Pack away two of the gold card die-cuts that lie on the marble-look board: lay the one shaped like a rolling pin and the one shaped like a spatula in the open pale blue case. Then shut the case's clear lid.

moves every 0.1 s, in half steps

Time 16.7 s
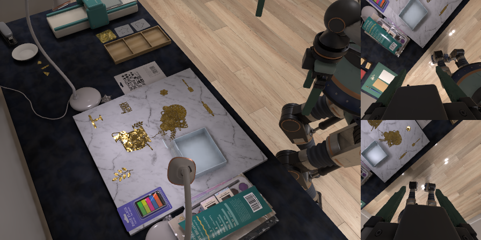C552 R560650473499600500524500597080e607604526 L578656385500600500523500597080e636610345

hold
hold
L496502499502498501500
L489506494506492502500
L484512492510488501500e493524485
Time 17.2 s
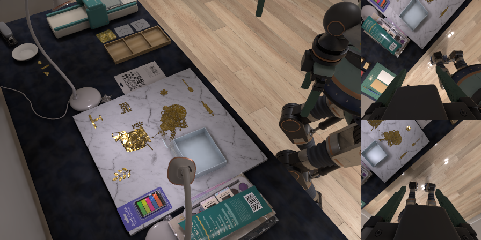C552 R560650473499600500524500597080e607604526 L577657385499600503520497598080e636611345

L477516488513484500500e488536479
L470522488515480501500e484542478
L464528488519476500500e481550476
L460536488522472499500e477558475
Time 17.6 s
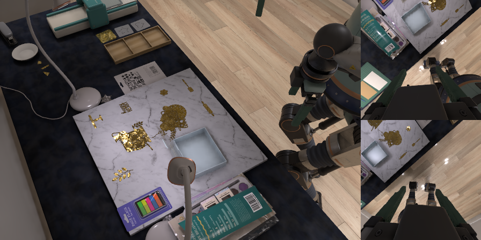C552 R560650473499600500524500597080e607604526 L570663382498599516504484599080e633620340

L453548488522470497500e472564478
L449556493521470495500e464570481
L446564503520470492500e454576486
L442574514519468488500e446582492
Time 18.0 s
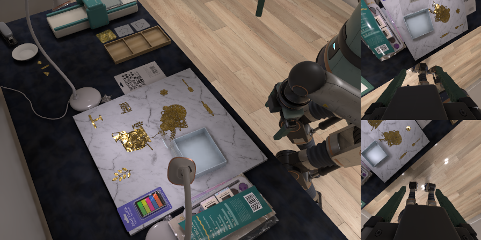C552 R560650473499600500524500597080e607604526 L559676381498595531480469593080e625635335

L441582524518470485500e439580500
L441588537515472482500
L443592550511476481500e428574518
L446592564507478481500e424566531
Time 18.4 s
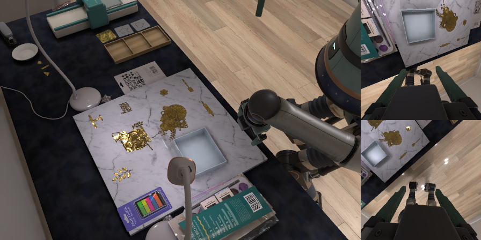C552 R560650473499600500524500597080e607604526 L546696390505591541458465584080e610652338

L448590577500482481500e422560541
L454586584495484484500e421554551
L459582589490488486500e423542558
L464576593487490489500e422532566
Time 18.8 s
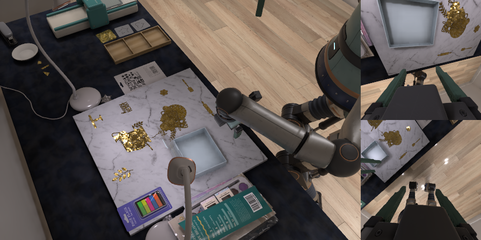C552 R560650473499600500524500597080e607604526 L537714409512592537445475580080e593664349

L468566593484492492500e427522570
L474558588480494495500e432512574
L476550583478496501500e438502574
L477540572477498505500e451498570
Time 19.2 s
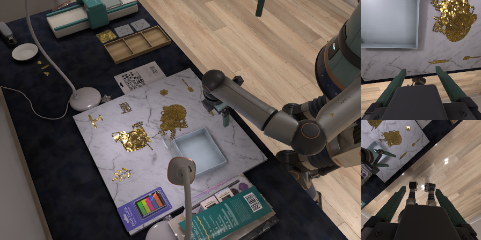C552 R560650473499600500524500597080e607604526 L531726428514596523442489581080e578667364

L478532564478498507500e454496571
L478524556480498510500e463492563
L479518548481500512500e470488557
L482512538483500511500e477488549
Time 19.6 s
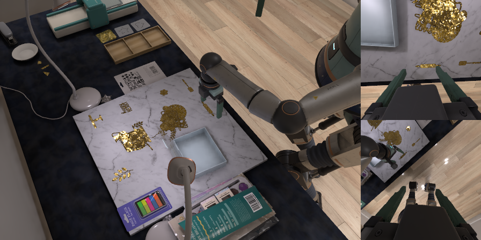C552 R560650473499600500524500597080e607604526 L526731439506600508442497581080e569665379

L485508531486500510500e484490541
L485506524490500509500e486490533
L490504518493500508500
L495500509
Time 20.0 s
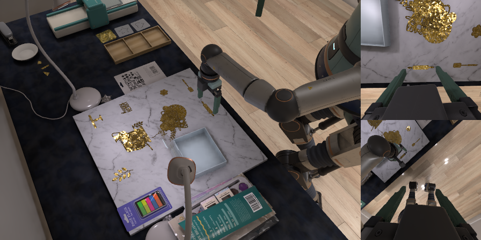C552 R560650473499600500524500597080e607604526 L524732444500600501442500581080e566663386

L499500504497500501500
hold
L500500500
hold
L500500500500500500477
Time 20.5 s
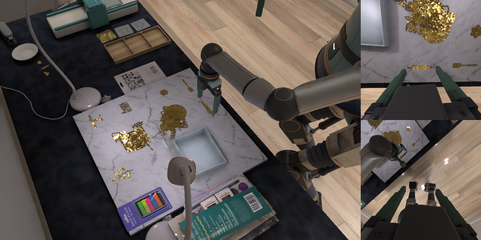C552 R560650473499600500524500597080e607604526 L524732444500600500442500581080e566663387

L502504501
L504508501
L506510502
L506510502502500501500
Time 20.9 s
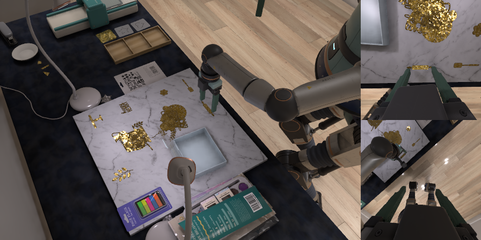C552 R560650473499600500524500597080e607604526 L524734445500600500442500581057e566664387

L504512501
L504512501
L502510501
L498508499
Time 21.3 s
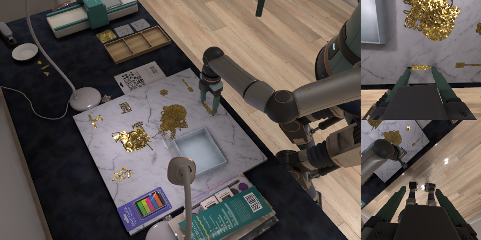C552 R560650473499600500524500597080e607604526 L525736445500600500442499581057e567665387

L496508499
L497508497
L497510497
L496510499
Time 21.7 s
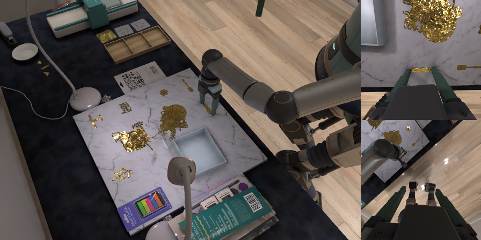C552 R560650473499600500524500597080e607604526 L524738444500600500442500581057e567666387

L498508499
L500500500
hold
hold
hold
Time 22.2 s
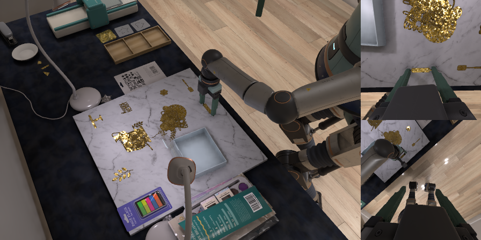C552 R560650473499600500524500597080e607604526 L524738444500600500442500581057e567666387

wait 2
L502502501500502500500
L503506503500512500500
L505508504500522500500
L507510505500530500500
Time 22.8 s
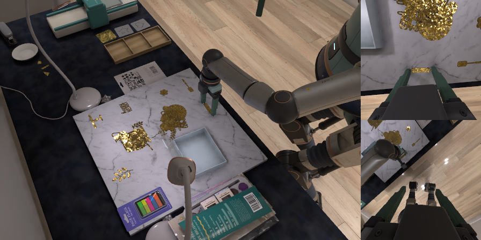C552 R561650473499600500524500597080e607604526 L525738445500600500451500587057e567666388

L509508505500536500500
L509508505500538500500
L508508507502538501500
L510508508503538499500
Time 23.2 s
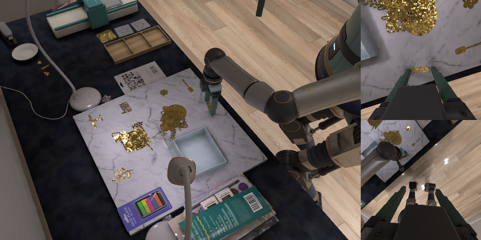C552 R561650473499600500524500597080e607604526 L527738446500600500476500597057e567666388

L508508507501538498500
L510508508500538500500
L510508508502538501500
L511506506501538498500
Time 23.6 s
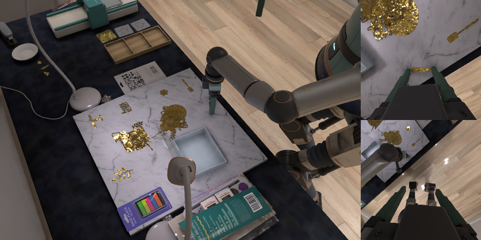C552 R561650473499600500524500597080e607604526 L528738447499600500504500600057e567666388

L511508506501538498500
L511508506503538499500
L511506506501538498500
L510508508500538500500
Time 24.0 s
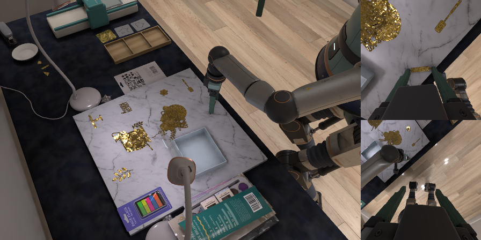C552 R561650473499600500524500597080e607604526 L530738448500600500531500595057e567666388

L510508508502538501500
L513508505501538498500
L511508506501538498500
L510508508501538498500
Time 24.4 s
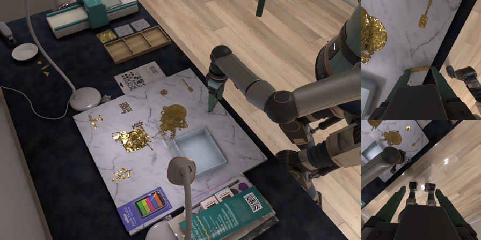C552 R561650473499600500524500597080e607604526 L532738449500600500555500583057e567666388

L510508508501538498500
L513508506501538498500
L513506506501538498500
L511506506500536500500
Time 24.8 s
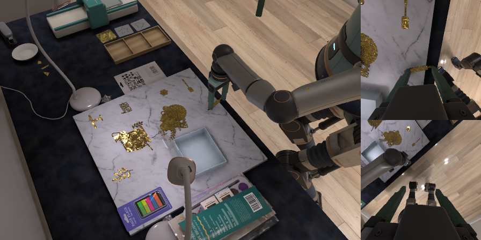C552 R561650473499600500524500597080e607604526 L533738450500600500576500565057e567666388

L510506508500536500500
L509508505501532498500
L509508505501524498500
L508506503501514498500
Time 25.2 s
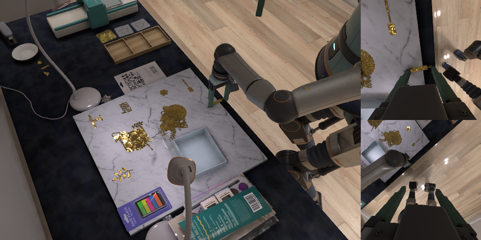C552 R561650473499600500524500597080e607604526 L535738451500600500587500549057e566666388

hold
L502508501
L502508501500502500500
hold
hold
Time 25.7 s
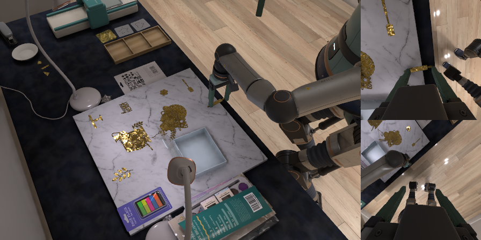C552 R561650473499600500524500597080e607604526 L535738451499600500588501547057e566666388

L504498501499514497500
L506490502499530497500
L503488503500552500500
L504494506500570500471
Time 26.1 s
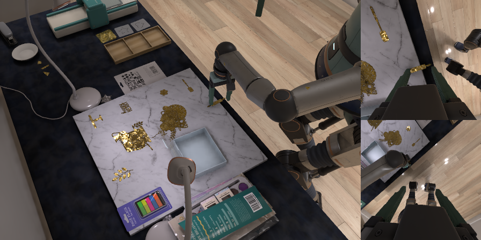C552 R560650473499600500524500597080e607604526 L536737452500600500596500527057e566666388

L506498506500580500500
L506500506500582500500
L504500506500580500500e496488505
L504500506500584500500
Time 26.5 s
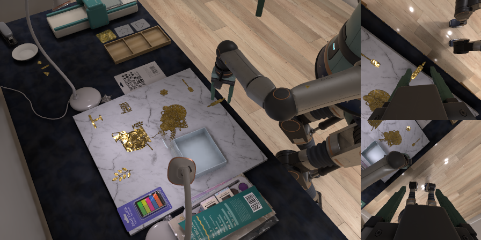C552 R560650473499600500524500597080e607604526 L537737453501600500595499468045e566664389

L504500506500582500500
L506500506501576498500
L504500506501562498500
L502500505500542500500
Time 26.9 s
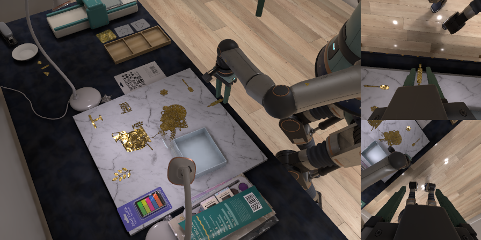C552 R560650473499600500524500597080e607604526 L538736454501600500564499423028e565664390

L501500503500522500500
L500500500502508501500
hold
L500500500500500500500
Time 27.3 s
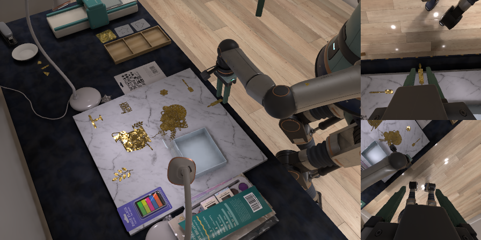C552 R560650473499600500524500597080e607604526 L538736455501600500555500417028e565664390

hold
hold
hold
L498502499
L496506501499500502500
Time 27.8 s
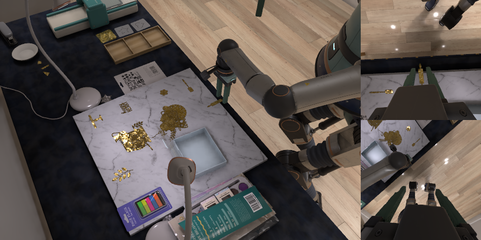C552 R560650473499600500524500597080e607604526 L538737455501600500555499417028e565664390

L496510501
L498510499
L500510500
L500508500
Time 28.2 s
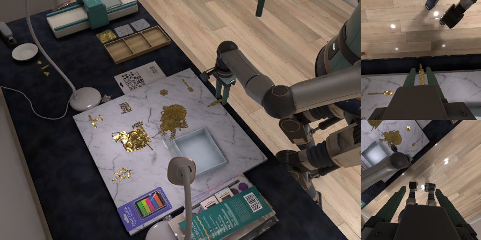C552 R560650473499600500524500597080e607604526 L537739455500600500555499417028e565665391

hold
hold
L500500500502500501492
hold
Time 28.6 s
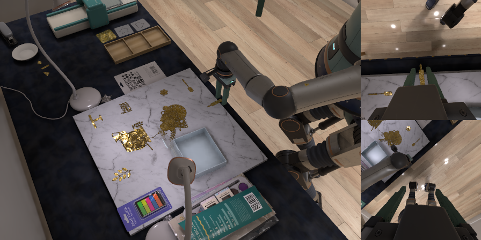C552 R560650473499600500524500597080e607604526 L537739455500600500555500417023e566665391

L500500500500500500500
hold
hold
L500500500500500500492
